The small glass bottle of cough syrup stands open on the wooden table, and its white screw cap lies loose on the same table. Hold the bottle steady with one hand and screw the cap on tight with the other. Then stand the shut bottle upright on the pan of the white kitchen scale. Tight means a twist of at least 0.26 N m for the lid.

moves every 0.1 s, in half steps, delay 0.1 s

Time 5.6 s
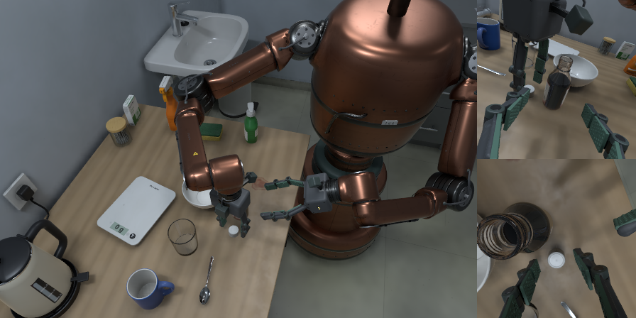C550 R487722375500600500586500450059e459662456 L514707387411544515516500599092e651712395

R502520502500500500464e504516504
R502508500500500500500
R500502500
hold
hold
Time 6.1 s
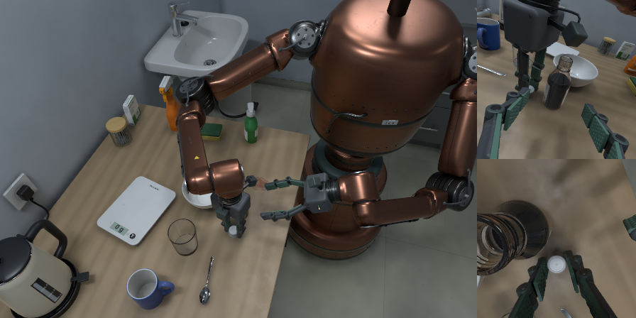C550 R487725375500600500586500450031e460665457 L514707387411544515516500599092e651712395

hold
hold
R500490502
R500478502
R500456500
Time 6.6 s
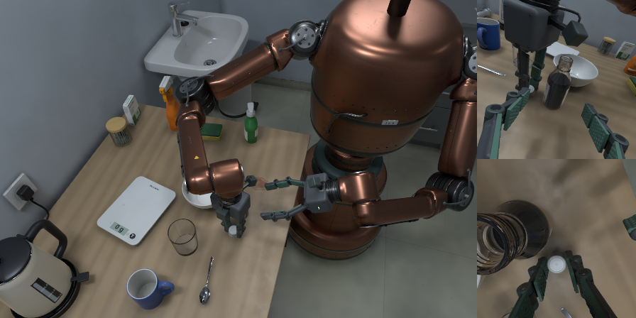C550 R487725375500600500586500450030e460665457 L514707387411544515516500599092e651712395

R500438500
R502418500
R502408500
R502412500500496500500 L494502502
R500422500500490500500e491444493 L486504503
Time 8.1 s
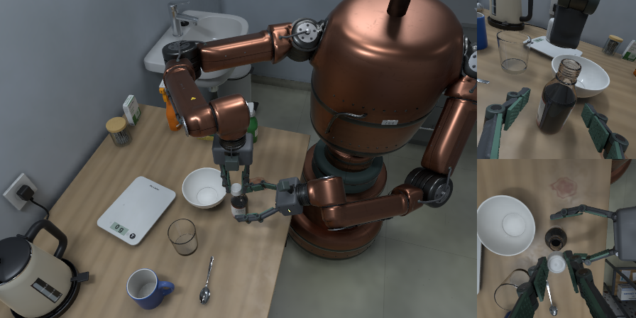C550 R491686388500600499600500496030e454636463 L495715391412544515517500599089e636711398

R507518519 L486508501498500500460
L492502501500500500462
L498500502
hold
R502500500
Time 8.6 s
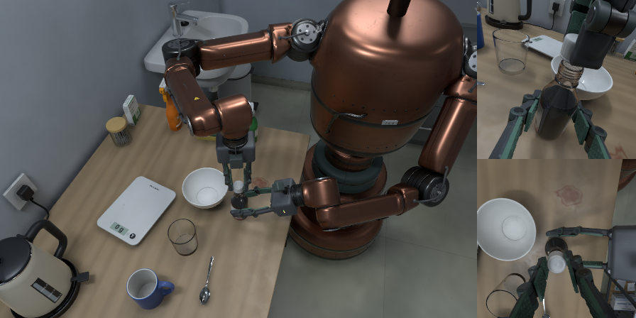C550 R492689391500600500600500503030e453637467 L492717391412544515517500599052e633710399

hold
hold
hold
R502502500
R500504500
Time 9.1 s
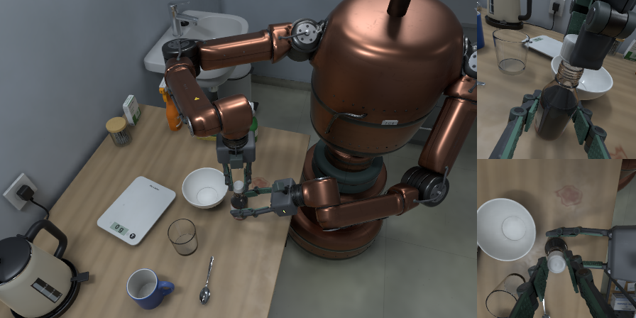C550 R492689391500600500600500503030e453637467 L492717391412544515517500599052e633710399

R500510502
R500512502
R502516502
R502516500
hold
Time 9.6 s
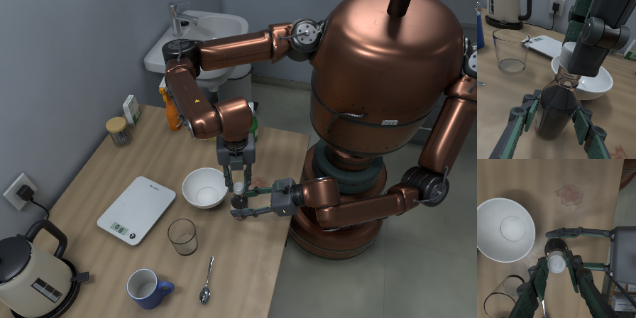C550 R492692391500600500600500503030e453637467 L492717391412544515517500599052e633710399

hold
hold
hold
R500506500
R500510500
R500514500
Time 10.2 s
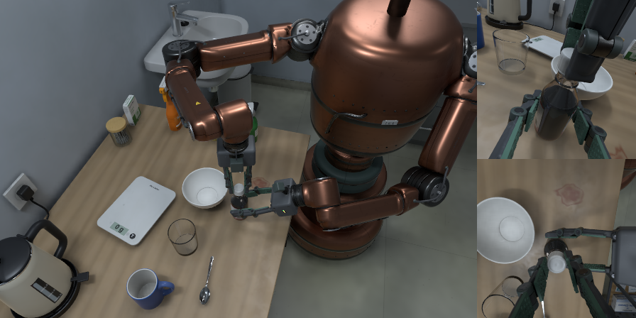C550 R492693391500600500600500503030e453638467 L492717391412544515517500599052e633710399

R500512500500504500500
R502506500500526500500
R502504500498554500500
R502504500500590500500
R502504500500616500500
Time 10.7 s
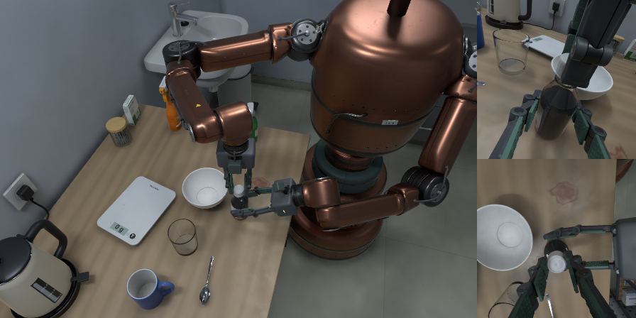C550 R492694391500600500599500486030e453639467 L492717391412544515517500599051e633710399

R502506500500632500500
R502506500500640500500
R500506500500642500500
R500506500500642500500
R500506500500642500500
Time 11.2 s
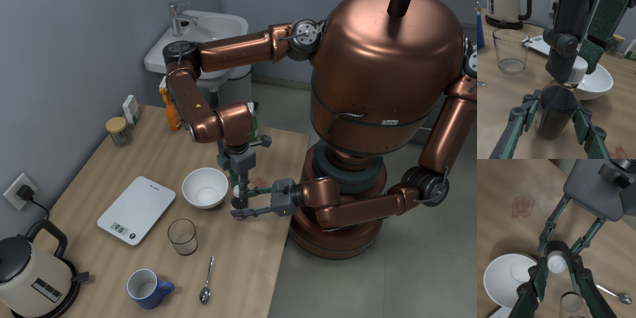C550 R493695391500600500548500412030e453639467 L492717391412544515517500599051e633710398

R502506502500644500500
R502506502500644500500
R502506502500644500500
R502506502500642500500
R502506502500642498500
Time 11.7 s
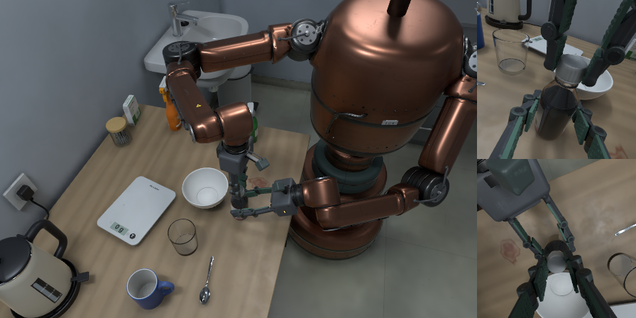C550 R493695391500600500451500413030e453639467 L492717391412544515517500599051e633710398

R502506502500642498500
R502506502500644498500
R502506502500644498500
R502506502500642498500
R502506502500642498500
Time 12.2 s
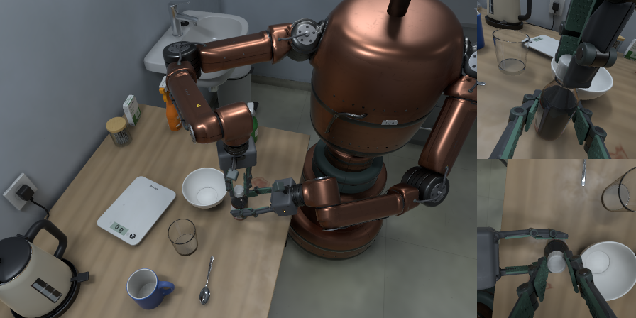C550 R492695391499600500400499495030e453640467 L492717391412544515517500599051e633710398

R502506502500642498500
R502506502500644498500
R502506502500644498500
R502506502500642498500
R502506500500640498500e498496506
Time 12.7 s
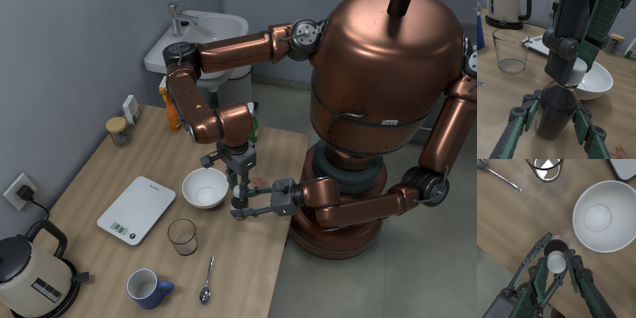C550 R492695391499600500442500581030e453640467 L492717391412544515517500599051e633710398

R502506500500624498500
R502506500500606498500
R502506500498588498500
R502506500498572500500 L500500500500496500500
R500504500498552500500
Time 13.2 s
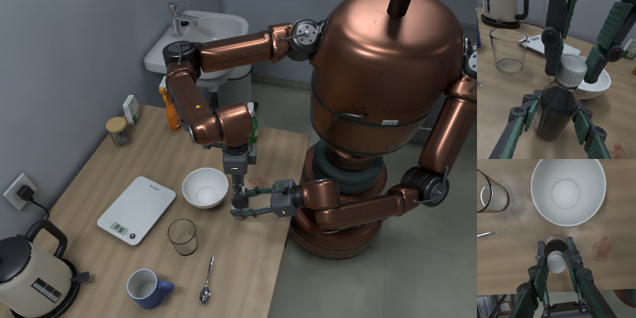C550 R493695391500600500513500599031e453639467 L492717391412544518520499598052e633710398

R498504500500532502500
hold
hold
hold
hold
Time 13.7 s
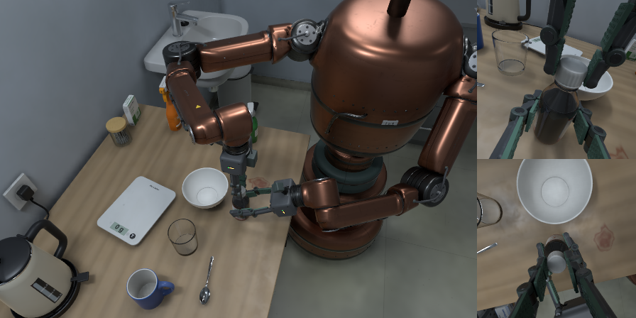C550 R493695391501600500529500596030e453639467 L492717391412544516518500598050e633710398

R496504502500530502500
R496506502500554502500
R496506502500576502500
R496506502500584502500
R498506502500586500500
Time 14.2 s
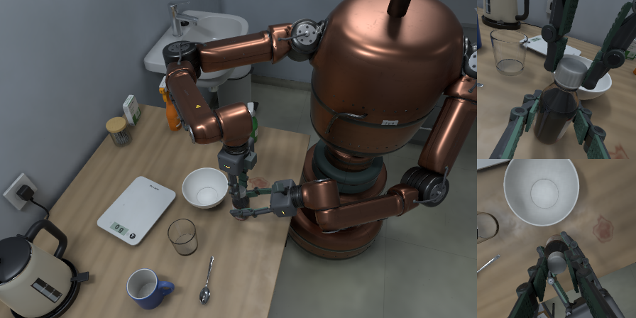C550 R493695391500600500553500585031e453639468 L492717391412544517519500598050e632710398

R500506500500582500500
R500506498500560500500
hold
R498506498500520500500
hold
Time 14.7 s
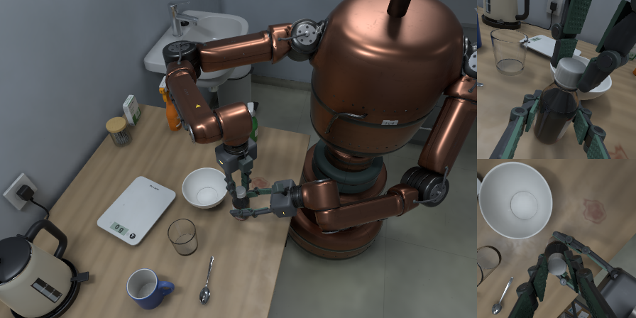C550 R493695391500600500582500558031e453639468 L492716391412544518519499598050e632710398

hold
hold
R498506498500508500513 L502500502498494500513
hold
hold
hold
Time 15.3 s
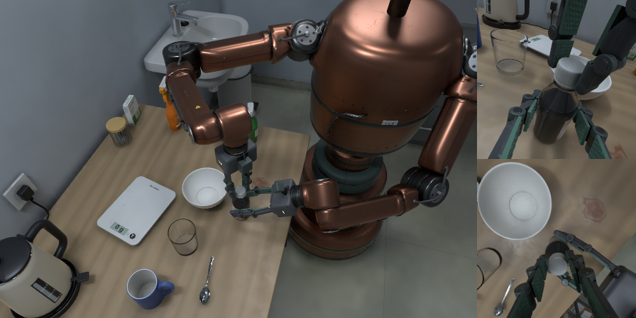C550 R492696391500600500583500556039e453640468 L492717391412544517519500598057e633710398

hold
R500498500
R500498500500480500512 L506498498500498500528
R500498500500442500500 L514494497
R502498500500406500500 L529486494e520506502
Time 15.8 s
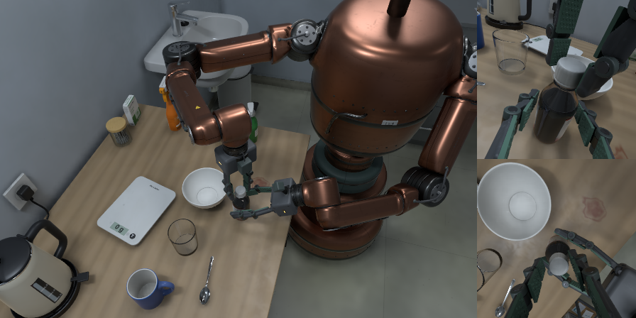C550 R492696391500600500583500556044e453640468 L492717391412544515517500599064e633710398

R502500500500386502500 L543478493
R502500500500380502500 L557470490
R502500500500378500500 L571466488
R500500500500376500500 L577462486
R500500500500376500500 L575462488
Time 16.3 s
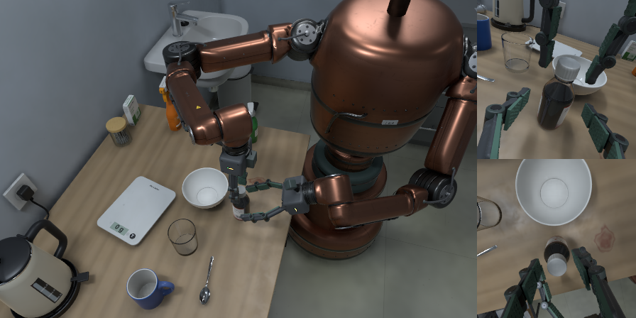C550 R492696391500600500523500597056e453640468 L501712389411544514516500599091e640712397

R500500502498396502500 L565468491
R502500500495430508500 L549476494
R504500500493460513500 L532484497
R504500500488476521500
R506500500484480527500
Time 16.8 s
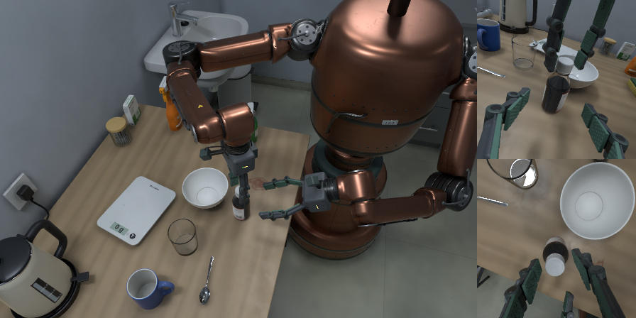C550 R492696391497600498459501591056e453639468 L514706387411544514516500599091e650712395

R506502500481478533500
R508502501479478532500
R508502501479478532500
R506502500482482529464
R504500500486484523500
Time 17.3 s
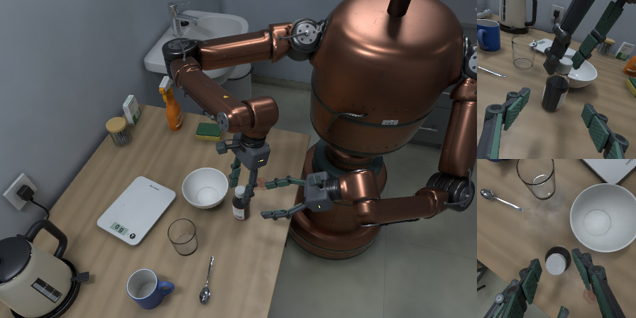C550 R494697391477596484445501583056e453637468 L514706387411544515516500599091e651712394

R504500500491490515500
hold
hold
hold
hold
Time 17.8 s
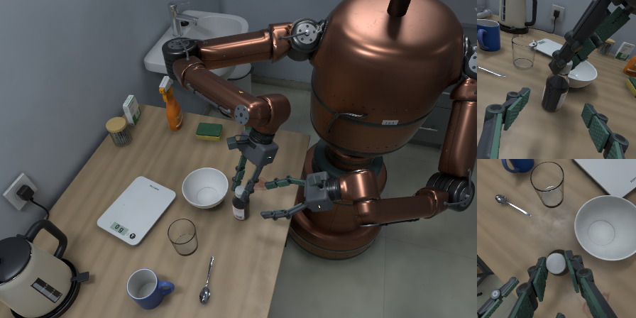C550 R494697391468592475439500579032e453637468 L514706387411544515516500599091e651712394

hold
hold
R500488500
R500476502
R500454500
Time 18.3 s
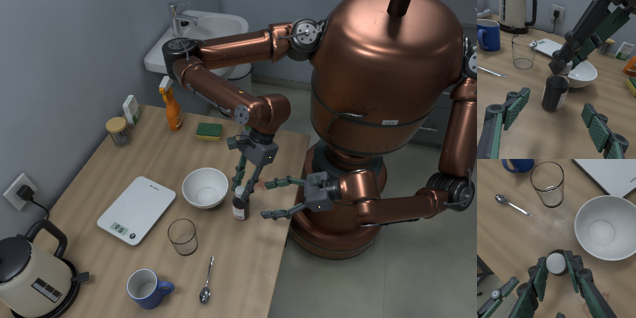C550 R494697391469592475439500579031e453637468 L514706387411544515516500599091e651712394

R500436502
R500414500
R492402501
R470396504
R441404509500502500500
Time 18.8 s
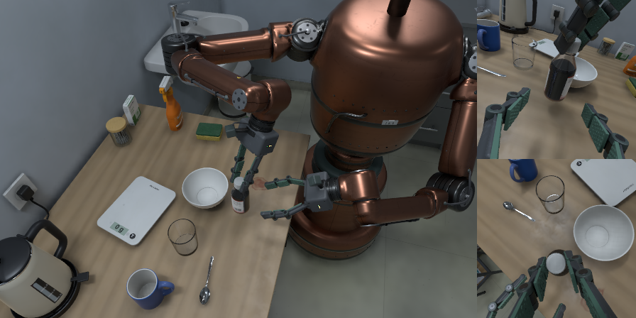C550 R494684391469592475439501579031e453632468 L514706387411544515516500599091e651712394

R411430513
R388460515500504502500
R374482516
R370492516
R368494518500502502500
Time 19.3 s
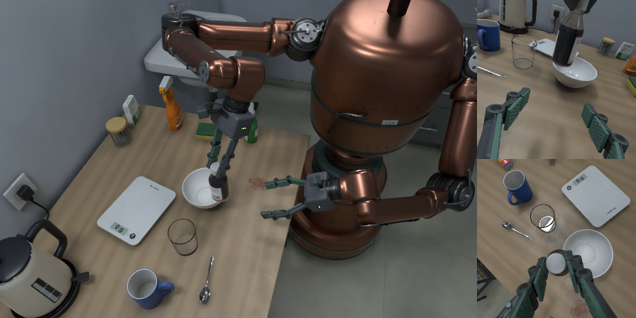C550 R476671393469592476440500580031e452622482 L514706387411544515516500599091e651712394

R368496518
R368496518500504502500
R368496516
R370496516
R370498518500502502500
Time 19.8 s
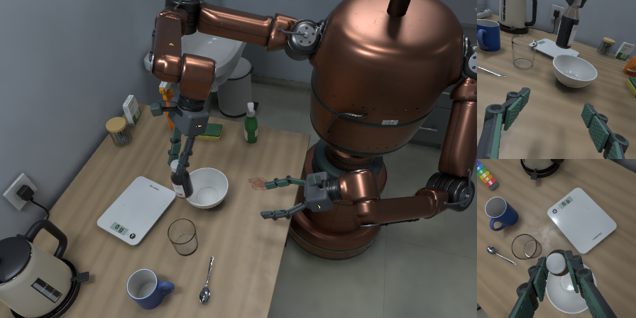C550 R449671396468592477441500581031e454615497 L514706387411544515516500599091e651712394

R368498518500504502500
R370502518
R380522515
R399546514498502502500
R431566511
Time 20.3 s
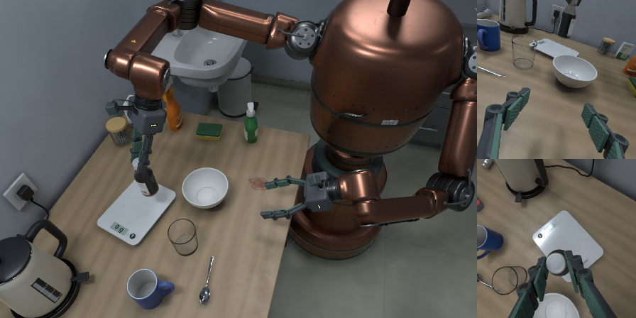C550 R422672400468592478443500582031e455614501 L514706387411544515516500599091e651712394

R459572507500502502500
R484562503
R498546500
R502526500
hold
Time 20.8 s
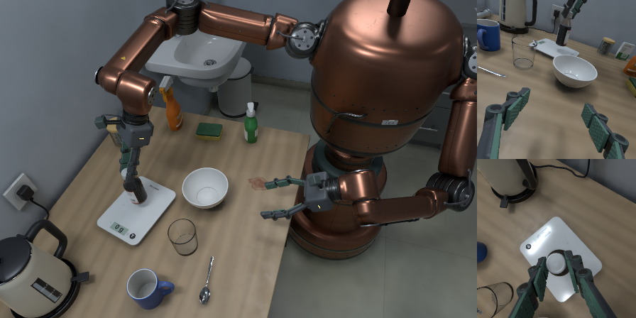C550 R412685401467592478444500583031e454617500 L514706387412544515516500599091e651712394

hold
hold
hold
hold
hold
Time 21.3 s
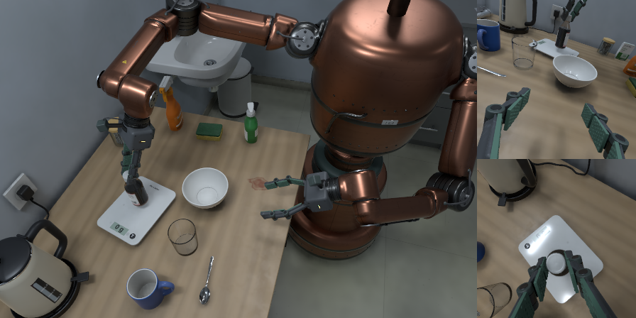C550 R412687401467592478444500583031e453618500 L514706387411544515516500599091e651712394

R502494500
hold
R502494500
hold
hold
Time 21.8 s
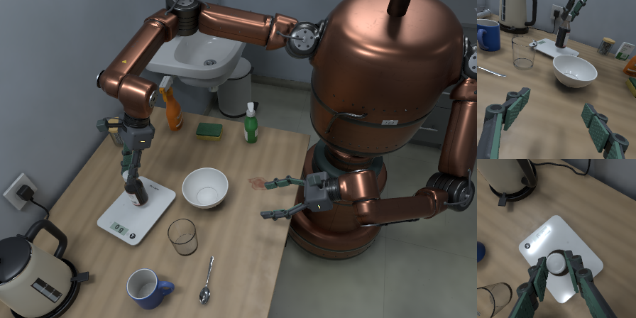C550 R412687401467592478444500583031e453618500 L514706387411544515516500599091e651712394

R502504500
R502514502
R504522502e500498498
R502524502
R502520500
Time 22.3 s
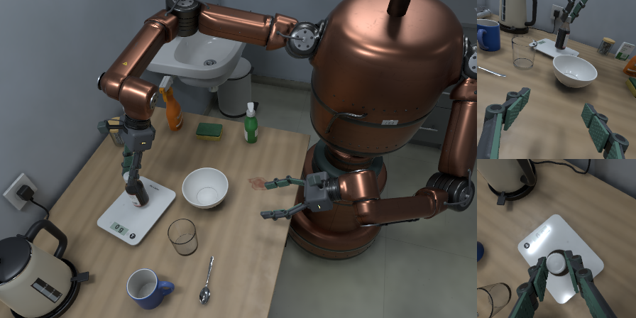C550 R412689401467592478444500583031e453618500 L514706387411544515516500599091e651712394

R502516500
R502508500
hold
hold
R500500500500500500515
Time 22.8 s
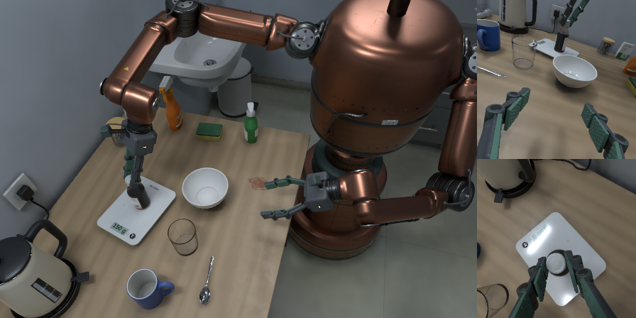C550 R413692401467592478444500583031e453619499 L514706387411544515516500599091e651712394

hold
hold
R502500500
R502498502500500500540
R506490504500500500540
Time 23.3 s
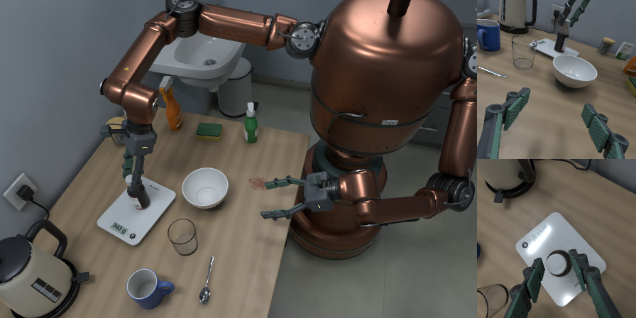C550 R412693401467592478444500583046e453619499 L514706387411544515516500599091e651712394

R509476507500500500540
R515456511500500500540
R523438514500500500538
R529418518
R532404521
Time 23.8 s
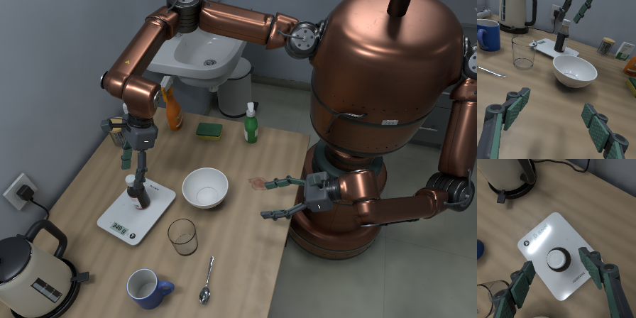C550 R415687402467592477444500583083e454615502 L514706387411544515516500599091e651712394

R532402523
R528410520
R523428516
R517448511
R511470507
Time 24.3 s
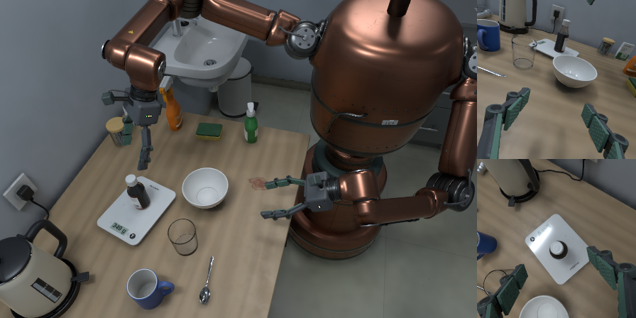C550 R420669406467592477444500583103e458607507 L514706387411544515516500599091e651712394

hold
hold
R500498500
hold
hold
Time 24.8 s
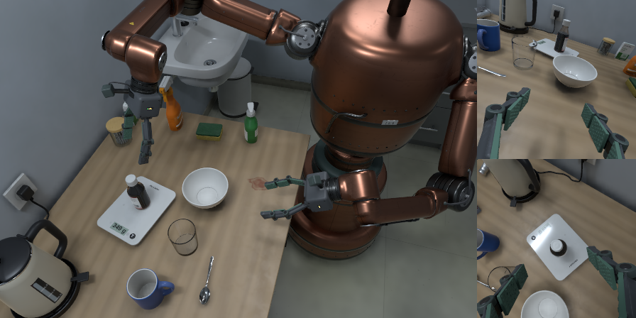C550 R422665407467592478444500583103e458606508 L514706387411544515516500599091e651712394

hold
hold
R500500500
hold
hold
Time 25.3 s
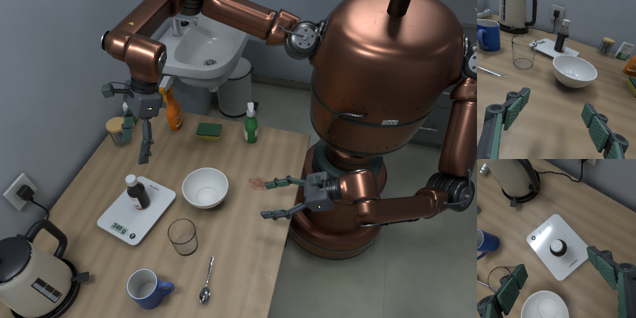C550 R422665407467592478444500583103e458606507 L514706387411544515516500599091e651712394

done
